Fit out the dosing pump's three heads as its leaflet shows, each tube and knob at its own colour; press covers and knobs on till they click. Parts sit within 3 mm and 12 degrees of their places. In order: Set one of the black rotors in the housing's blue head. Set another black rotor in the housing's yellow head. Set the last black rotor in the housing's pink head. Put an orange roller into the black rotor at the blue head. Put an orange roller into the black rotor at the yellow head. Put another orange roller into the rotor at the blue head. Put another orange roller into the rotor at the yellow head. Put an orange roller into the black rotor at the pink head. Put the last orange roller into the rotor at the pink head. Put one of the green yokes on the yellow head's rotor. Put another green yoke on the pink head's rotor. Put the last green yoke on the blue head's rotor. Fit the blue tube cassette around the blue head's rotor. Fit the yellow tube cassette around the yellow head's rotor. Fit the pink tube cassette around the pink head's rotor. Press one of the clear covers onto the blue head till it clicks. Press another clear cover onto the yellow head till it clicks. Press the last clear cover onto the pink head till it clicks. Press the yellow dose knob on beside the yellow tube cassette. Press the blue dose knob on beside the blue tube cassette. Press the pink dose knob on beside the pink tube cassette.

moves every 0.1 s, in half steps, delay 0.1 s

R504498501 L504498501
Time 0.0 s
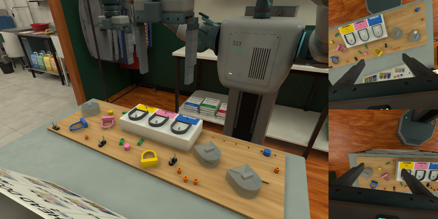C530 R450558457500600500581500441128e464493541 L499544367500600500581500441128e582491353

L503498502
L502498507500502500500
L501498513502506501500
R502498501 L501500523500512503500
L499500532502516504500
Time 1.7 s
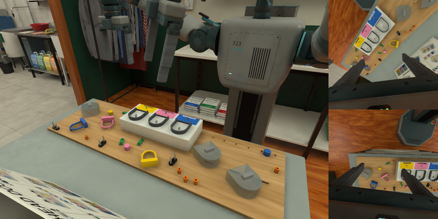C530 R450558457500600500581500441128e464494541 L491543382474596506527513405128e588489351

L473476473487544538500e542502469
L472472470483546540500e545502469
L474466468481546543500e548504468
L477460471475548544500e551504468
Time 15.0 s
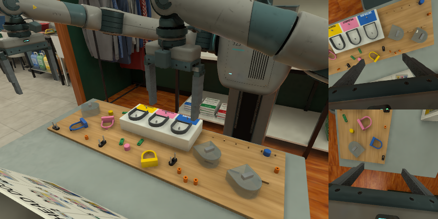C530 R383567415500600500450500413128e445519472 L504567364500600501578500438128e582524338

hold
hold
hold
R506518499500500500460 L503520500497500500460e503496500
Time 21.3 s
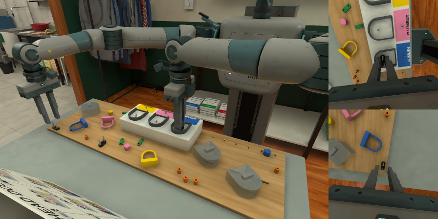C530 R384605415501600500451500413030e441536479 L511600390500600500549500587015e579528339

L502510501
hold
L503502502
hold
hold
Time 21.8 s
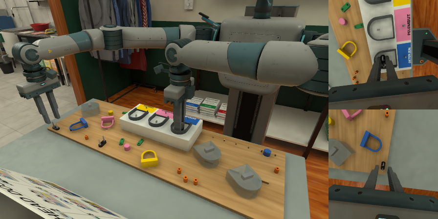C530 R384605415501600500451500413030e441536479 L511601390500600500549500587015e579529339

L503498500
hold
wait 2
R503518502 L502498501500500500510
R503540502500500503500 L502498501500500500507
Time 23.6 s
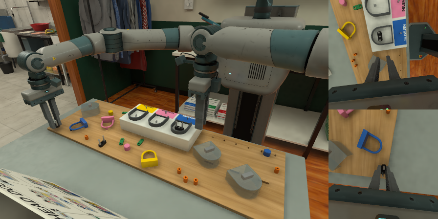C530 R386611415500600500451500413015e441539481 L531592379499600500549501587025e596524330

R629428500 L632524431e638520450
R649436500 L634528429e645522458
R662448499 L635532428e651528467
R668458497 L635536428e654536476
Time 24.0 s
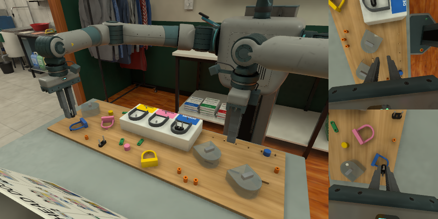C530 R411598415498600500451499413015e440533496 L556597365499600500549501587025e628529319

R670466495 L628540430e651538487
R671472496 L619542436e644538496
R670478498 L594542450e615534502
R670486498 L566538467e575526506
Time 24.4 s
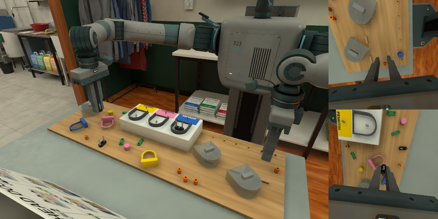C530 R437593414498600500451499413015e440531499 L575604355499600500549500587025e649534317

R663494498501498496500 L535526483
R650506498e500488466
R610516499
R569524501 L502498501
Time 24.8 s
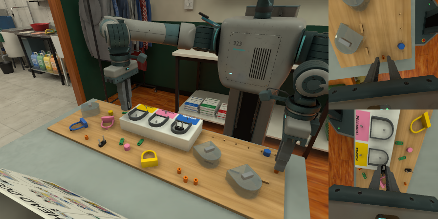C530 R464593414499600500451499413015e441528496 L581608352500600500549500587025e659537318

R534522500
hold
hold
hold
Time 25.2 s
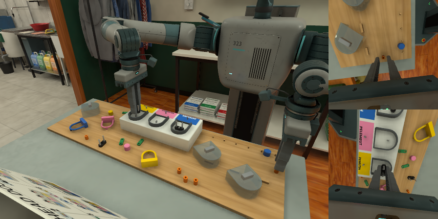C530 R470596414500600500451500413015e441529494 L582608352500600500549500587025e659537318

hold
hold
hold
R500500503
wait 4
R500502500
R500506500
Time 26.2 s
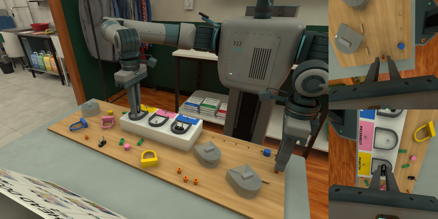C530 R470596414500600500451500413015e441529494 L582608352500600500549500587025e659537318

R499510502
R499512502
R499512502
R502510501
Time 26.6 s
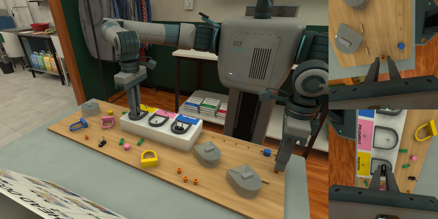C530 R469599414500600500451500413015e440530494 L582608352500600500549500587025e659537318

R502510501
R502508501
R502508501
R502508501
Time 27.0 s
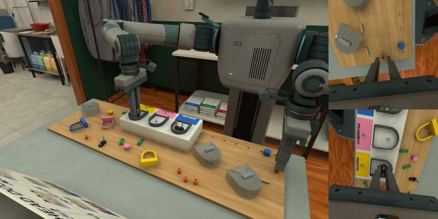C530 R469600414500600500451500413015e440531494 L582608352500600500549500587025e659537318

hold
R502502501
hold
hold
R502500501500498500510
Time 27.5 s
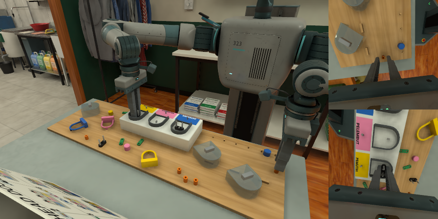C530 R469602414500600500451500413015e440531494 L582608352500600500549500587025e659537318

R502500501500498500507
hold
hold
R502488501
R502468501
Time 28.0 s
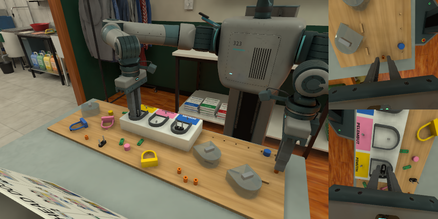C530 R469602414500600500452500412022e440532494 L582608352500600500549500587025e659537318

R498436496499506502500
R493404492499514502500e506454495
R479400482500534500500
R460424463500562500500
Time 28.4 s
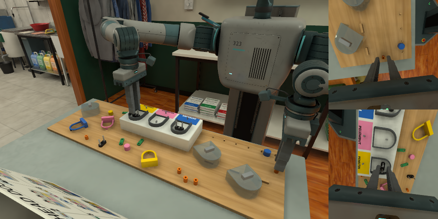C530 R469593413500600500449500414022e441528494 L581608352500600500549500587025e659537318

R441466449501588498504
R430502439500602500500
R424530437500608500505e503502448
R426550436499608502500
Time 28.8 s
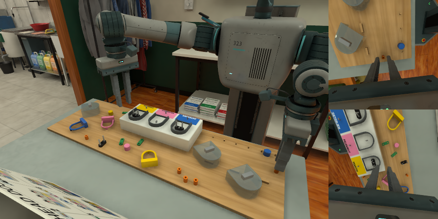C530 R458584404501600500412501453030e442523486 L582608352500600500549500587025e659537318

R424564437500606503500
R428578440500604503500
R439580448499590502500
R456574463498566503500
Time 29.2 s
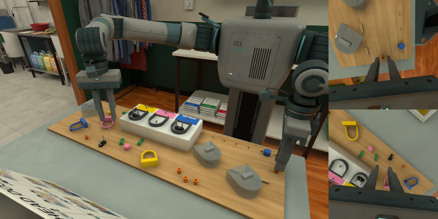C530 R445596392501600501401501515030e442528476 L582608352500600500549500587025e659537318

R474552478498540503500
R489528492
hold
hold
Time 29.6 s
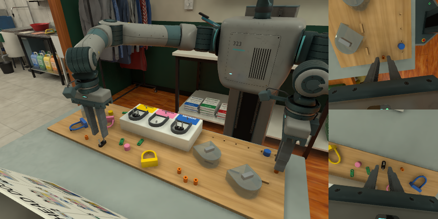C530 R440605388500600501408500538030e442531473 L582608352500600500549500587025e659537318

hold
R502520501
R502542501
R502556501e500522490
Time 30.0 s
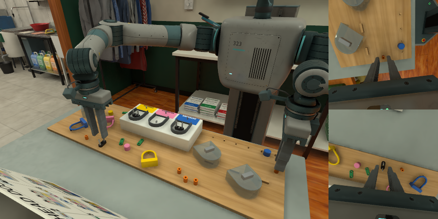C530 R440607388500600500408500538030e442532473 L582608352500600500549500587025e659537318

R502552501
R500534500
R502514501499502502477
hold
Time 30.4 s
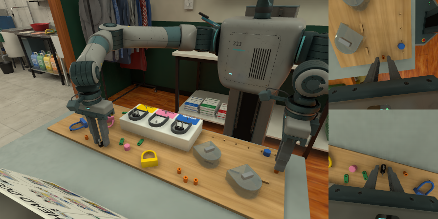C530 R440615388500600500408500538030e442535473 L581608352500600500549500587025e659537318

hold
hold
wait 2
R502494501
R506480502500496500500
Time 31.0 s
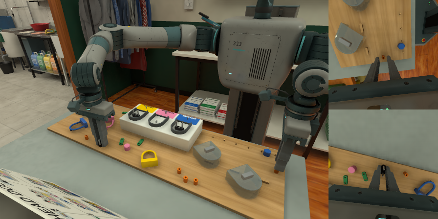C530 R440615388499600500408500539015e442535473 L582608352500600500549500587025e659537318

R514462505500488500500
R541440512500468500500
R570426519500444500500
R597424526500422500500
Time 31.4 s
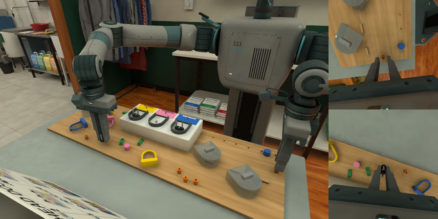C530 R444608389499600500404500528015e442532474 L581608352500600500549500587025e659537318

R614430531501408498500
R621440534503400500500e504470505
R623450535503398500500e505472496
R624460534501398498500e507476488
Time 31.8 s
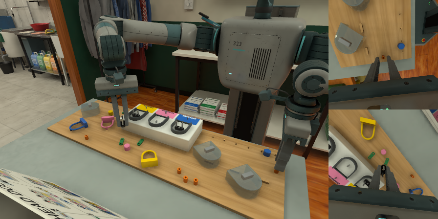C530 R463597395499600499404499473015e442527478 L582608352500600500549500587025e659537318

R621472534502400497500
R614490531502406497500
R600508529503418500500
R569524521501444498500
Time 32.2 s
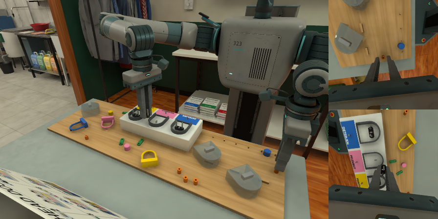C530 R483593400499600499435499424015e443523476 L582608352500600500549500587025e659537318

R539532511501470498500
R515524506501488498500
R505512504
hold
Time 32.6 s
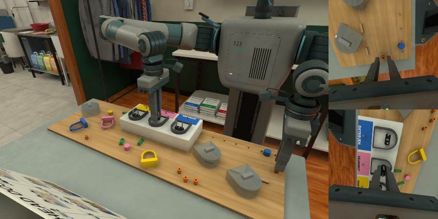C530 R490597402500600500451500413015e443526473 L581608352500600500549500587025e659537318

hold
hold
R502502501
R503506500
R503510500
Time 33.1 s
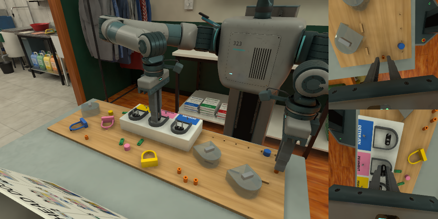C530 R490598402500600500451500413015e443526473 L582608352500600500549500587025e659537318

R503510500
R502510501
R502508501
R502510501
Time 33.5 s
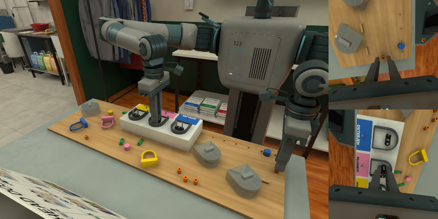C530 R490600402500600500451500413015e443527472 L582608352500600500549500587025e659537318

R502510501
R502508501
hold
hold
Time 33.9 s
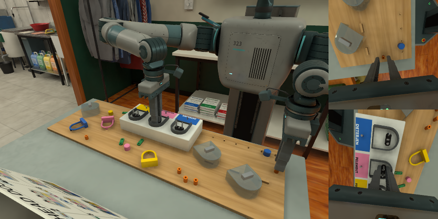C530 R490601402500600500451500413015e443529472 L582608352500600500549500587025e659537318

R502500501500500500510 L502510501
R500500503500500500507 L500520503
R500500503e501496498 L500526503
R502498501 L500524503
R502480501 L500516503
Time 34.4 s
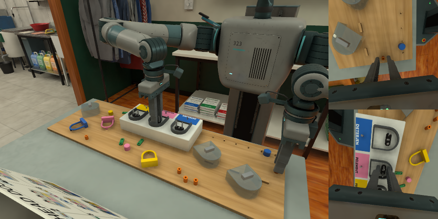C530 R490602402500600500451500413022e443528472 L582612352500600500549500587025e659540318

R500460503 L502508501500500500475
R493438502
R480432500
R442446497
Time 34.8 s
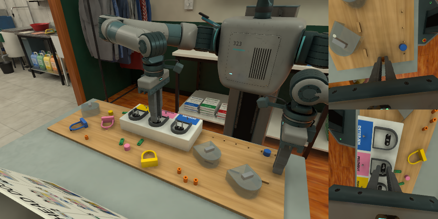C530 R490596402500600500451500413022e443525473 L582613352500600500549500587011e659540318

R405468495e493496540 L500496503
R372494493e491512543 L494482505
R354512492500500500503e490520540 L483462513
R350526492 L456442527
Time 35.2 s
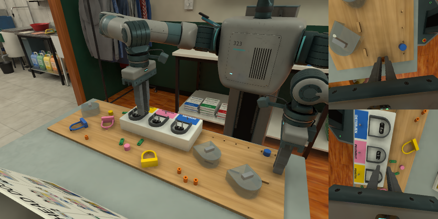C530 R473590400500600500451500413022e442525481 L581612352500600500549500587011e658539318

R349536493 L425432544
R352544493 L397432559e366450501
R352548493 L382436567
R359552493 L375444572
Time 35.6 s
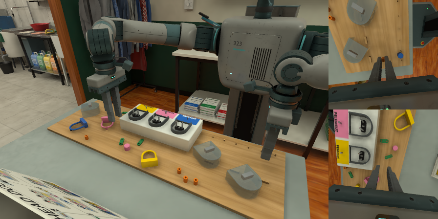C530 R450595399501600501451501413025e441529483 L570602358500600500549500587011e644533317

R372554493 L374448574
R405552495 L371454574
R436544496 L371458574e355468550
R468528496 L368464575
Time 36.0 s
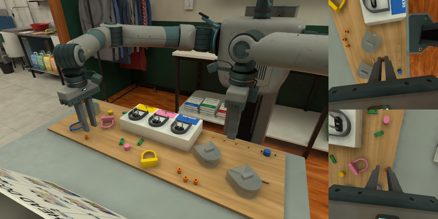C530 R427604398501600501451501413025e441535481 L547593370501600500549500587011e616526322

L371468574
L379478570
L393490561
L425506542
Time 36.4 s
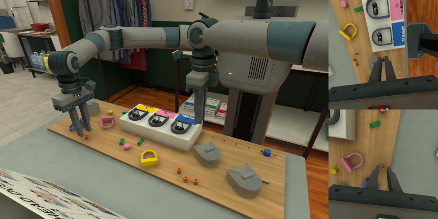C530 R422608397500600500451500413025e441536480 L524587383501600500549499587011e591521333

L458518524
L484518508
hold
L503502500
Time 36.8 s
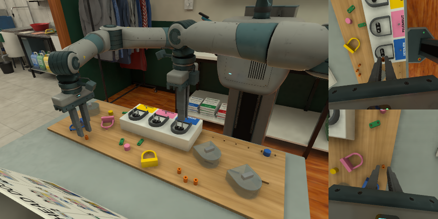C530 R422608397500600500451500413025e441536480 L513589389501600500549500587011e582522339

hold
hold
L503500500
L504504498
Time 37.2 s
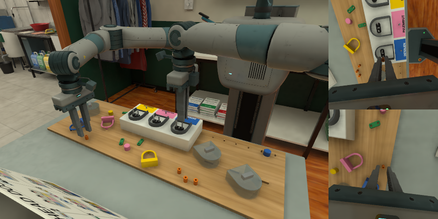C530 R422608397500600500451500413025e441536480 L513590389500600500549500587011e582523339

L504508498
L503510500
L503510500
L502512501
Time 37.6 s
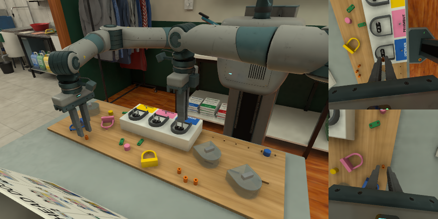C530 R422608397500600500451500413025e441536480 L513592389500600500549500587011e582524338

L503512502
L504512501
L503510500
L503510500
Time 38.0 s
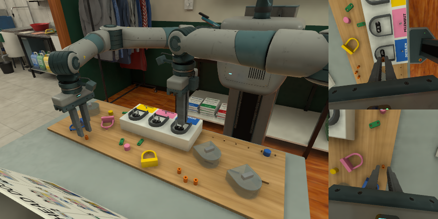C530 R422608397500600500451500413025e441536480 L513594389500600500549500587011e581525338

L503512500
L503512502
L503512502
L503512500
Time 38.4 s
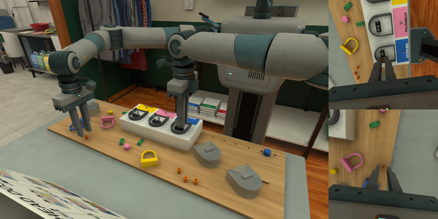C530 R422608397500600500451500413025e441536480 L513596389500600500549500587011e581526338

L503508500
L503504500
hold
hold
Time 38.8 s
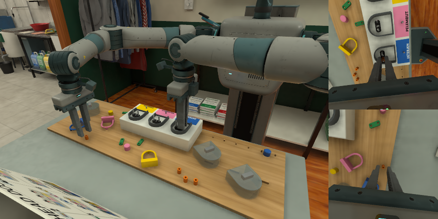C530 R422608397500600500451500413025e441536480 L513598389500600500549500587011e581528338

R504508501 L503498500500500500510
R504518501 L503498500500500500507
R504524501
R502522501 L502496501
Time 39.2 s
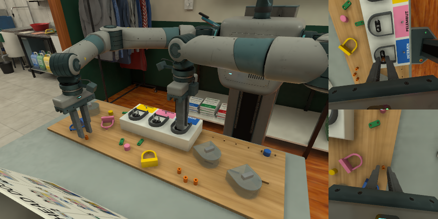C530 R422611397500600500451500413025e441538480 L513598389500600500549500587018e581528338

R502514501 L503478502
R503506500500500500475 L504460498
L507448478
L509454450500500500504
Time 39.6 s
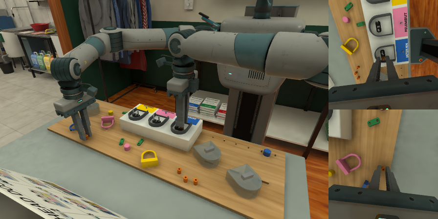C530 R422613397500600500451500413010e441539480 L513594388500600500549500587018e581526338

L515478409
R504494501e501496496 L518508377500500500504
R509480504e500490503 L521536359
R521462508e500482510 L521552357
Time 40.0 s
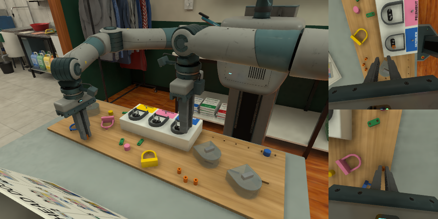C530 R422613397500600500451500413011e441538480 L516591372500600500549500587026e589525333

R549442521e499474524 L520564364
R580426533500500500500e500464537 L519568375
R606418545 L516564407
R622418550 L512552439
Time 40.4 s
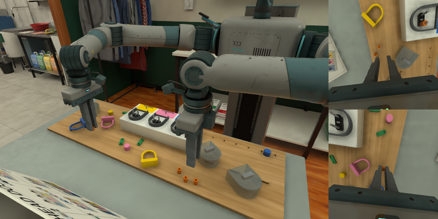C530 R434601402499600499451499413011e440532488 L519604347501600501549499587026e601535326

R631424554 L507532470
R633432555
R627446553
R612464547
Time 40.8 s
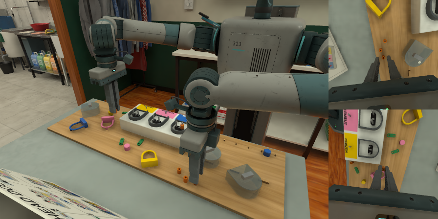C530 R454590410499600499451499413011e441528494 L520608343501600500549500587026e603537325

R581490532
R549510518
R521514508
Re501496496
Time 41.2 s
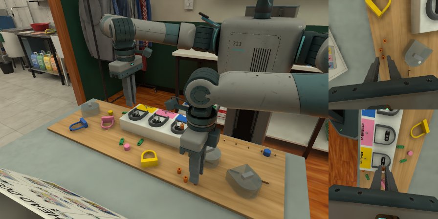C530 R466590415500600500451500413011e441527496 L520608343500600500549500587026e603537325

R504500501
hold
hold
hold
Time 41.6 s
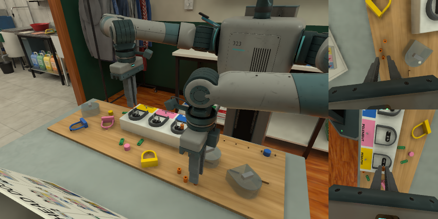C530 R467590415500600500451500413011e441526496 L520608343500600500549500587026e603537325

hold
R502500501
R504504501
R504508501
R503510500
R502510501
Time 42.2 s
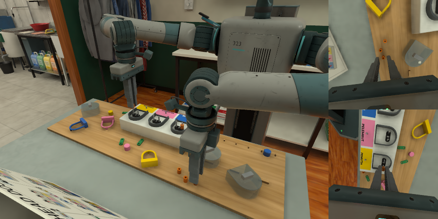C530 R467591415500600500451500413011e441526496 L519608343500600500549500587026e603537325

R502510501
R502510501
R503510500
R503510500
